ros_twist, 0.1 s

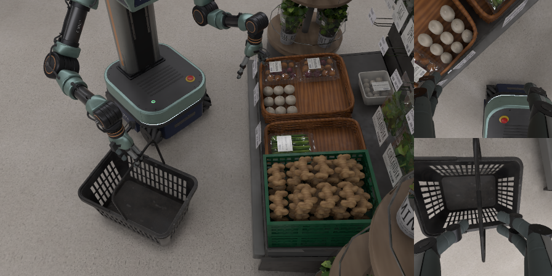R 473 -446 440, 17 6 -98, 92 35 18, 44, tips 0 -31 145, 12 29 146, -12 29 146. L 432 237 444, 0 0 -100, 0 -100 0, 126, tips 0 75 145, 12 -74 147, -12 -74 147. Camera 1207 -743 1556, -44 41 -80, 67 74 0

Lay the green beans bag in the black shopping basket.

right_twist: {linear: {x: 0.000, y: 0.005, z: -0.038}, angular: {x: 0.00, y: 0.00, z: 0.00}}
right_gripper: {position: 0.043}
right_thumb: {thumb_x: 0.000, thumb_y: 0.000, thumb_z: 0.000}
right_index: {index_x: 0.000, index_y: -0.014, index_z: -0.001}
right_middle: {middle_x: 0.000, middle_y: -0.014, middle_z: -0.001}
left_twist: {linear: {x: 0.000, y: 0.000, z: 0.000}, angular: {x: 0.00, y: 0.00, z: 0.00}}
left_gripper: {position: 0.126}
left_thumb: {thumb_x: 0.000, thumb_y: 0.000, thumb_z: 0.000}
left_index: {index_x: 0.000, index_y: 0.000, index_z: 0.000}
left_middle: {middle_x: 0.000, middle_y: 0.000, middle_z: 0.000}
